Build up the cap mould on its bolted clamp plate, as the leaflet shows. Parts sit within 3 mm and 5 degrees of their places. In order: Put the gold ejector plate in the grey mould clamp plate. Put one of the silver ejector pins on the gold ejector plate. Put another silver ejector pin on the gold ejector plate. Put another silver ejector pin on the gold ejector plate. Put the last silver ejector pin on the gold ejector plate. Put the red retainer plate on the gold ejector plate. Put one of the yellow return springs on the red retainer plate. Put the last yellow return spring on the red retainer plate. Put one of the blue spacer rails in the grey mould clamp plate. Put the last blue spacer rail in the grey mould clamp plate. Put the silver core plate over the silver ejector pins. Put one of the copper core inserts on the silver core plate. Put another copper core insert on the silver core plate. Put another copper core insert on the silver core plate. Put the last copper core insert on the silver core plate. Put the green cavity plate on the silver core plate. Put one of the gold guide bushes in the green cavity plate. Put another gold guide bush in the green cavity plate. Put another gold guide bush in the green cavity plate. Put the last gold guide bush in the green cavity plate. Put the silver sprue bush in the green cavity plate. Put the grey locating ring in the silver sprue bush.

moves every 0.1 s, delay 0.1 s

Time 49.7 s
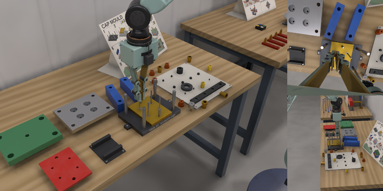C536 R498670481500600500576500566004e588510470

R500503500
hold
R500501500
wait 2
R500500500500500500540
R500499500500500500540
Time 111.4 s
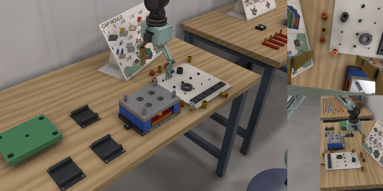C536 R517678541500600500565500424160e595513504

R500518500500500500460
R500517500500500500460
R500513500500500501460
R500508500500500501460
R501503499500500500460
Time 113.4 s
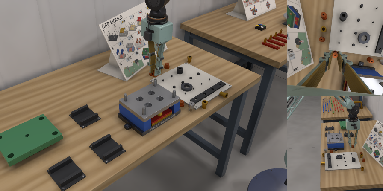C536 R516669537499600500565501424021e599508500

R495466462
R495471456
R494477453
R494480451
R494485450
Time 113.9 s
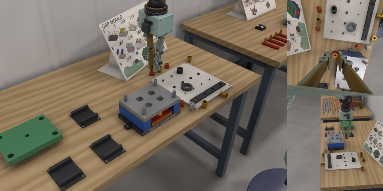C536 R513654514500600501565501424021e604500485

R494490450
R495498455
R496506462
R497515474
R498521486
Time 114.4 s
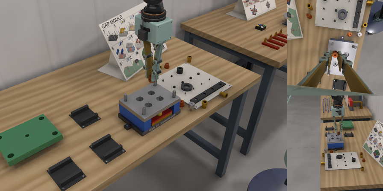C536 R511654493500600501565501424021e603499474

R499519495
R500512499
R501506500
R500504501
hold
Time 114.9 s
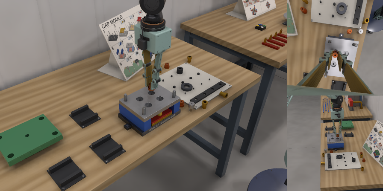C536 R511661492500600500565500424021e600501475

R500500500
hold
hold
R500500500500498500500
R500500500500495500500
R500500500500490500500
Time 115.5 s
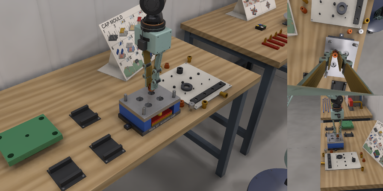C536 R510661492500600500567500426021e600501475

R500500500500486500500
R500500500500484500500
R500500500500484500500
R500499500500486500500
R500499500500489500500
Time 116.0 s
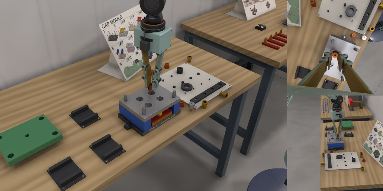C536 R510661492500600500584500446021e600501475

R500500500500492500500
R500500500500495500500
hold
hold
hold
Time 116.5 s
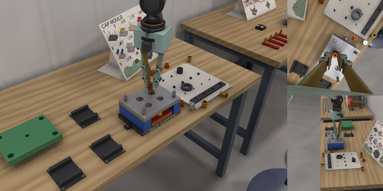C536 R510661492500600500589500455021e600501475

R500502500
R500504500
R500507500
R501507500
R500507500
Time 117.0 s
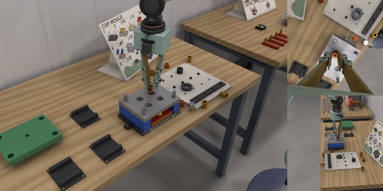C536 R511663492500600500589500455021e599502475

R500507500
R500507500
R500507500
R500506500
R500506500
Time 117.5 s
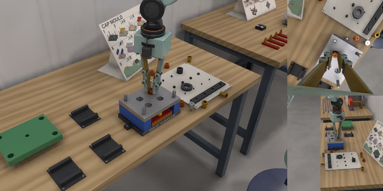C536 R511667492500600500589500455021e597504475

hold
hold
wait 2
R500500500500499500510
hold
R500499500
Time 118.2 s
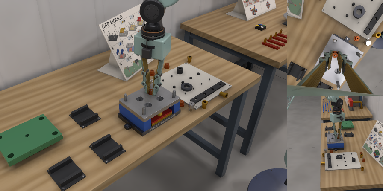C536 R511668492500600500590500455027e596504475

R500497500
R500492500
R501485500500501500500
R504474500500502500500
R509467502500503500500
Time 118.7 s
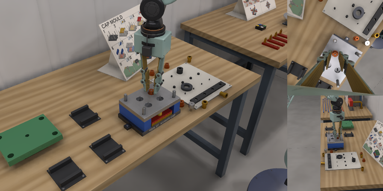C536 R511663492500600500589500455031e600501475

R521472504500506500500
R533484507500510499500
R543498508500512499500
R547508509500512499500
R546519509500513499500
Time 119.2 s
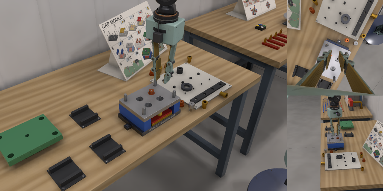C536 R526654494499600500581501441031e615491475

R542526509500513499500
R532534506500512498500
R523538504500511498500
R511536502500507499500
R505528501500503499500
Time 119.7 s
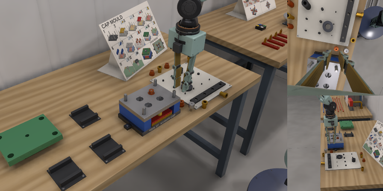C536 R544672498499600500566500425031e613493479

R501519500
R500513500
R500506500
R500503500
hold
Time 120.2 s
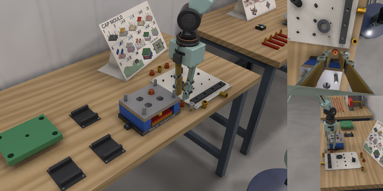C536 R544679498500600500565500424031e608496481

hold
hold
R500506500
R501513500
R500518500
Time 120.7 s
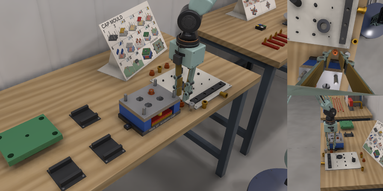C536 R544681498500600500565500424031e606498481

R500517500
R500513500
R500508500
hold
R500501500
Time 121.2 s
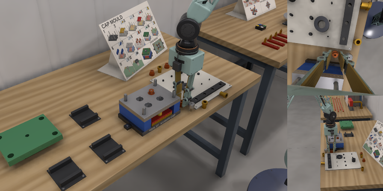C536 R544687498500600500565500424031e602501482

hold
hold
R500500500500500500469
hold
hold
hold
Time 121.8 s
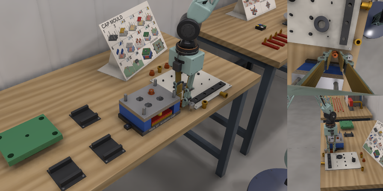C536 R544687498500600500565500424021e602501482

R500499500
R500492500
R500482500
R500466500
R498453499
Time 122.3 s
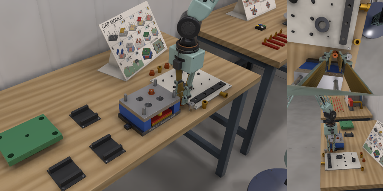C536 R544682498500600500565500424021e607497481

R495446496
R489448493
R479456487
R469467481500500499500
R461483475
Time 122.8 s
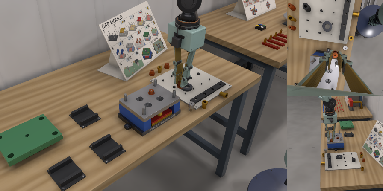C536 R538656494499600500565500424021e619488474

R457497472
R461509475
R470514481
R483515490
R494514496
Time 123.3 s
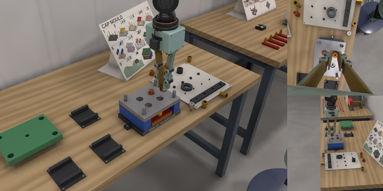C536 R520657482502600501565500424021e606496469

R499509499
R500505500
R500502500
hold
hold
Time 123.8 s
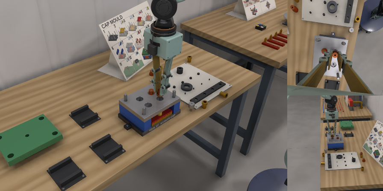C536 R519661482500600500565500424021e605496469

R500501500
R500503500
R500505500
R500505500
R500506500
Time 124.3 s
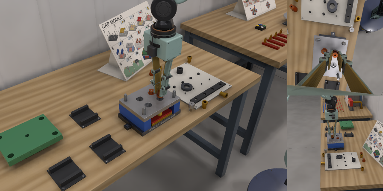C536 R519663482500600500565500424021e604497469

R500507500
R500507500
R500505500
R500504500
R500503500
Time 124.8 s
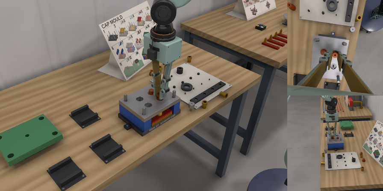C536 R519666482500600500565500424021e602499470

R500502500
hold
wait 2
R500501500
R500503500
R500504500
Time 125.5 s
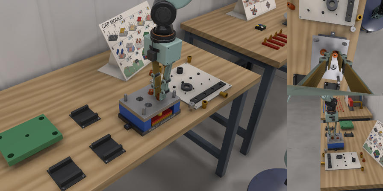C536 R519667482500600500565500424021e602499470

R500503500
R500502500
hold
hold
R500500500500500500521
hold
